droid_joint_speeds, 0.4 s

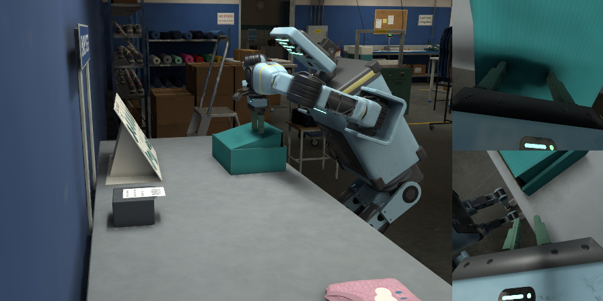R joints 140 68 -76 128 124 -87 -4, 370 -216 189, -1 40 -91, 94 -31 -14, 25. L joints 143 23 -90 103 -68 93 81, 446 52 148, -5 -1 -100, 0 -100 1, 80. Torso joints 307. Base. Camera 965 1810 515, -21 -95 -24, -98 22 0

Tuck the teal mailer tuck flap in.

[0.00, 0.00, 0.00, 0.00, 0.00, 0.00, 0.00, 0.77, -0.03, 0.01, -0.02, 0.05, -0.04, -0.04, 0.03, 0.27, 0.000, 0.000, 0.000, 0.000]
